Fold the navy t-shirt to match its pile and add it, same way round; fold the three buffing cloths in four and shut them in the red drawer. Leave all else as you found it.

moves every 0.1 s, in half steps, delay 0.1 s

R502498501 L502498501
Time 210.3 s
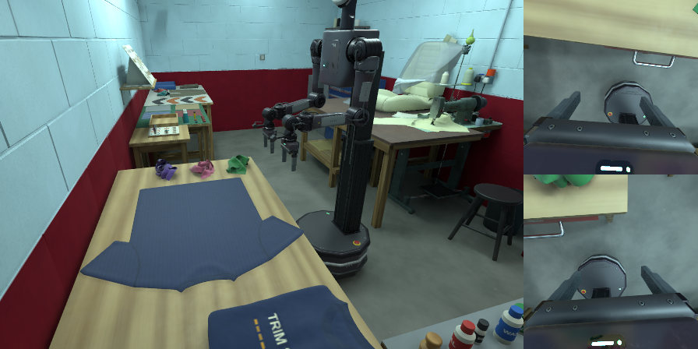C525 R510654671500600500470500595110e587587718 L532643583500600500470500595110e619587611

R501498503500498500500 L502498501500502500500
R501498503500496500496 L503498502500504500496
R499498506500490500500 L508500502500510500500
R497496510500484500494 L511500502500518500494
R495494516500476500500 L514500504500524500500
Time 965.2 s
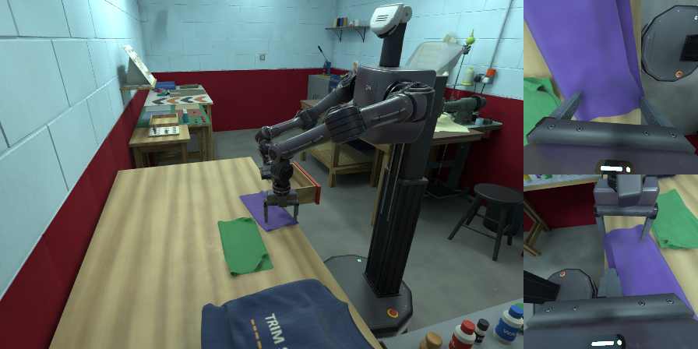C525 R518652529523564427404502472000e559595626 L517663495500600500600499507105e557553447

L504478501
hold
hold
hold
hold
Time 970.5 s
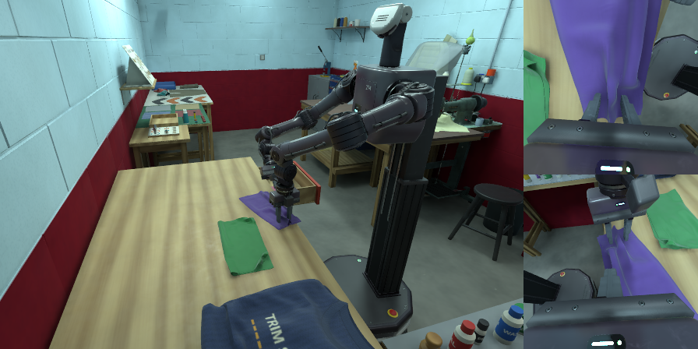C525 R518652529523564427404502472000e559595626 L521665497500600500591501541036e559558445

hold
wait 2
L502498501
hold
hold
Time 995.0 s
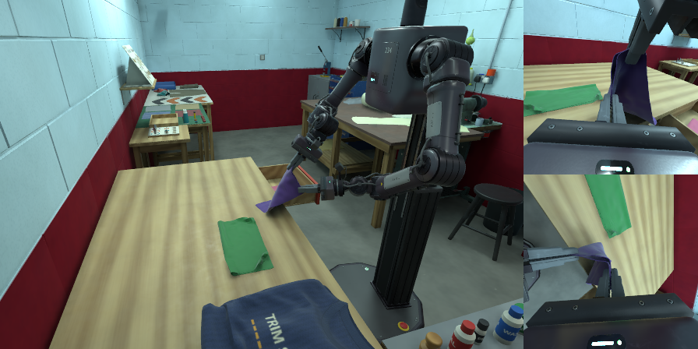C525 R525614507443582503418442506003e575577591 L534630498403515518519500598003e617577428

Re506508477
Re505506474
Re506506472
Re506506472
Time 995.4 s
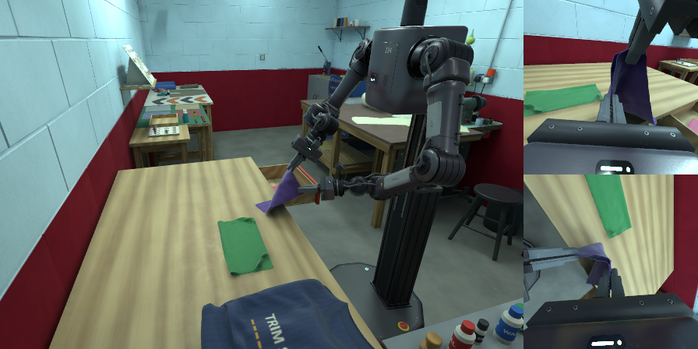C525 R525614507443582503418442506003e576579587 L533630498403515518519500598003e617577428

Re507508469
Re508506471
R501498503499498497500 L502498501499502497500
R501498503497498497500 L501498498499506497500
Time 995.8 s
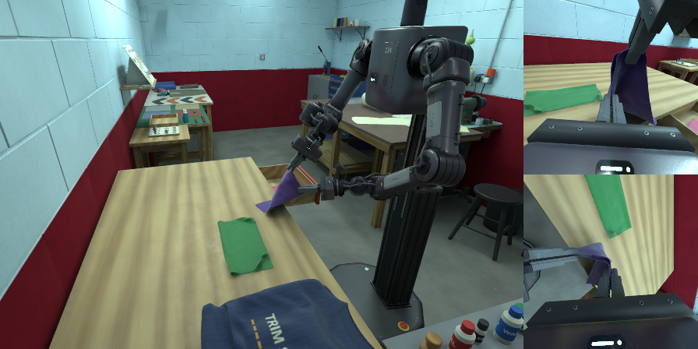C525 R525614507443582503418443506003e578580581 L533630498403515518519500598003e617577428

R501500503494496498500 L501496496497508497500
R501500503491494495500 L502494494496510494500
R501498504488492493500 L503494491497514490500
R501498503484492490500 L504494489495518490500
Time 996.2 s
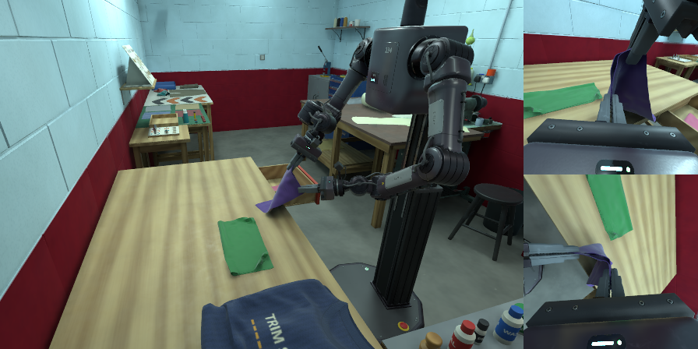C525 R525614507445583498417445505003e577579583 L533630497405519523524501597003e616574423

R501498503484492490500 L502492488495518490500
R501498503484490492500e459462555 L502490488496518488500
R501498504482490491500 L504490489496520488500
R501498504483490489500 L503492491495520490500
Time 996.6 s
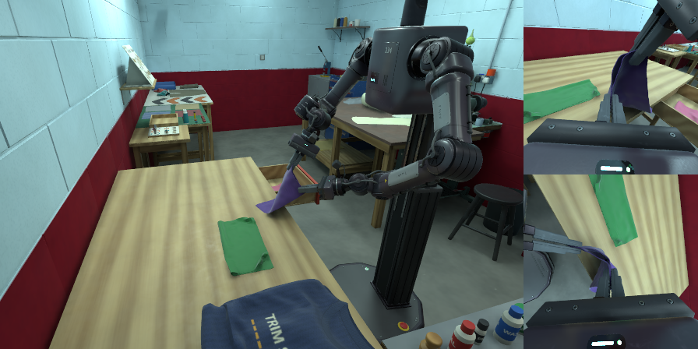C525 R525615507451586485413451506003e571574593 L534628494410527535537502593003e615565413

R501496503484492490500 L503492492493520489500
R502494501484492492500 L503490491494518487500
R502494501482490491500 L503490491496518488500
R502494501484490492500 L501490492493520489500
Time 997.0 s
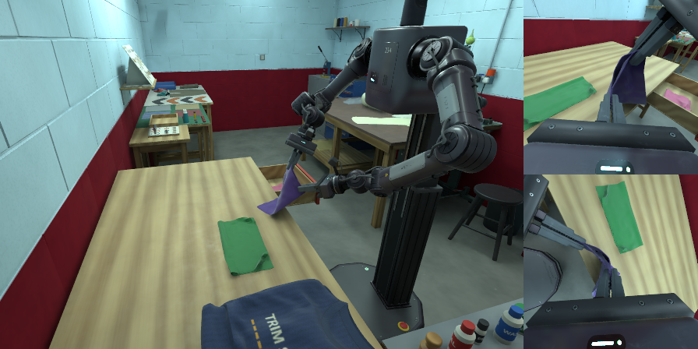C525 R525614508459587471409459505003e569570602 L534626492419536546550501587003e614555405

R501496503488492493500 L500488494488520491500
R501496503491494497500 L498488493484520496500e487462483
R502498505494496498500 L496488492481520499500
R503498503498496499500 L496488494477522500500
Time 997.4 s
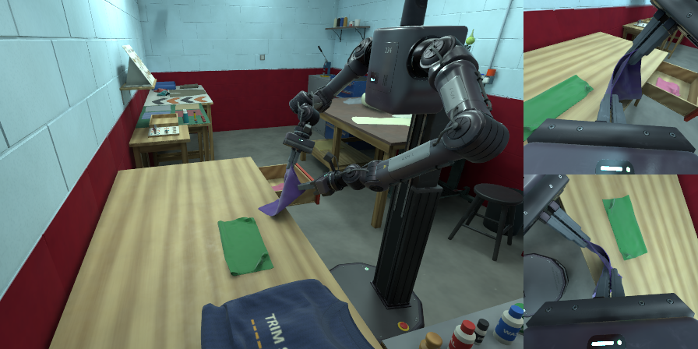C525 R525614507466585460407464503003e571568608 L533624490429545554562505578003e613546401

R503496503498496499500 L496488494477522500500
R503496503497496501500 L494486493478522501500
R506496502497496501500 L494486493478522501500
R506496502496496499500 L494486493476520502500
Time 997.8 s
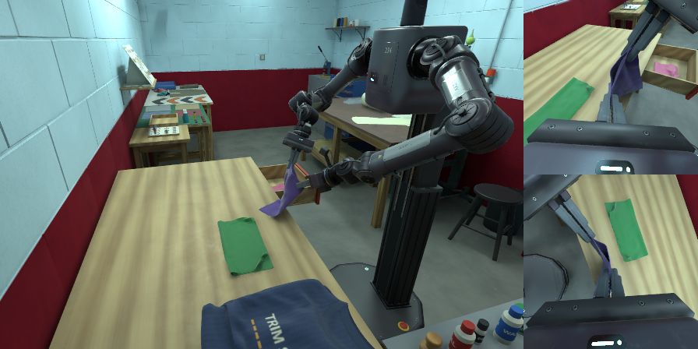C525 R525614508467585458407464501003e571568609 L532621488438554557574517565003e611540398

R503496503496496499500 L494484493476520502500
R503498503498494499500 L494482493477522500500
R506496502498494499500 L496482494477522500500
R503496503498496499500 L497482497478522503500
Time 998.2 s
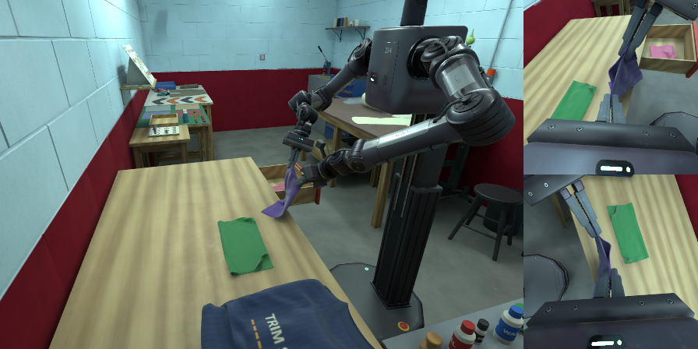C525 R526613508469584455407464498003e572567611 L530618486446563556583528549003e609535397

R503494503498496499500 L499480497478522503500
R503494503498496499500 L501478498479518499500
R502492505497494497500 L502476501482512496500
R502488507498492493500 L501474503484506492500
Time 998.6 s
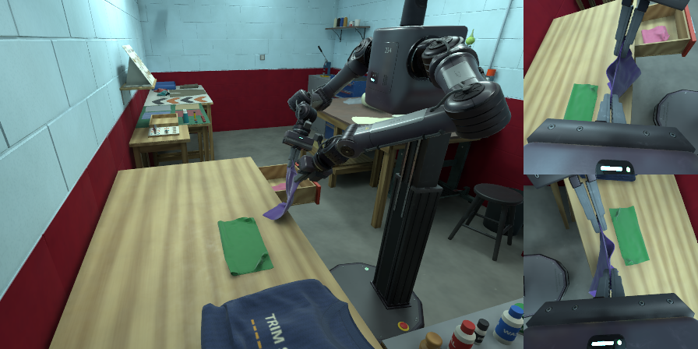C525 R526612508471583453406465496003e572567612 L529614485454572552589535530003e606532397

R500480511501490492500 L500468506487498489500
R498472512502488490500 L501464509490494488500
R496464516502488490500e467474497 L502462513490494488500
R496456518502490490500e461462503 L500458517490492488500e454484515
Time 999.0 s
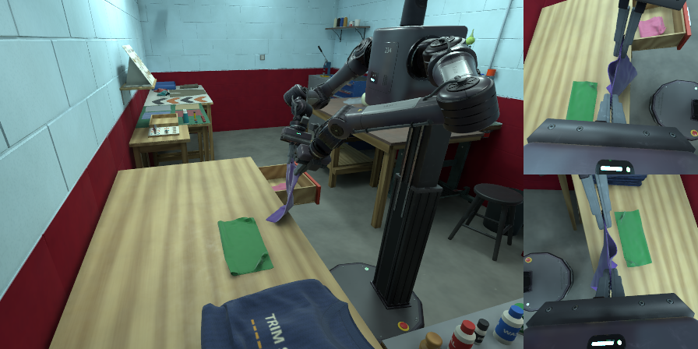C525 R526608509479584450405470489003e569565611 L529607486460580545591530527003e601529398

R492452521502490490500e459452506 L501454522491492488500e448482519
R492452521502488490500e461450507 L501456522491494488500
R493458519501490492500e467452509 L501462520491496488500
R495468515500494494500e474458507 L503470514493496491500
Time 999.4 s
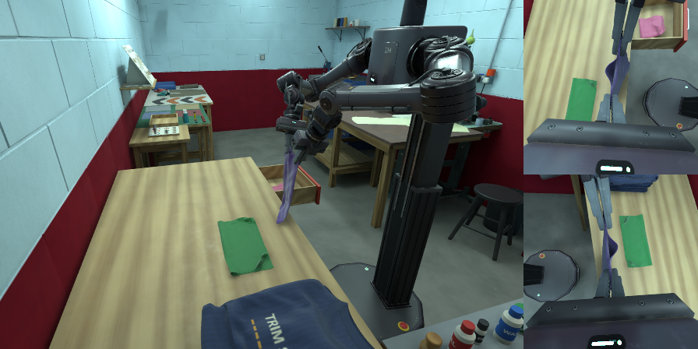C525 R524598513490586450405477481003e561555613 L529598490465586538592524530003e592526401

R497478509499496496500e483468506 L503478510
R501486504e489480502 L504488506499498497500
R503492503501498498500 L504494501
hold
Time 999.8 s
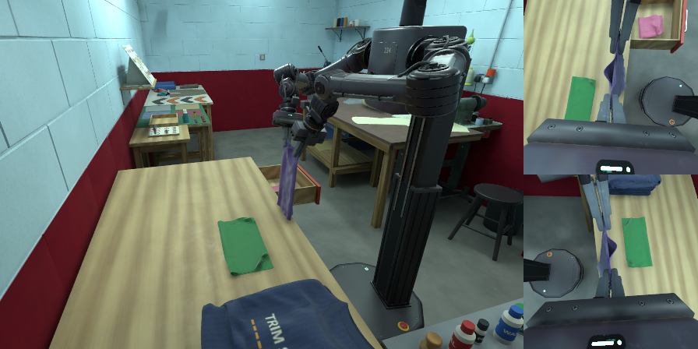C525 R523593515494586449404481478003e557548615 L529593493468588534592521532003e587524404

hold
hold
hold
hold
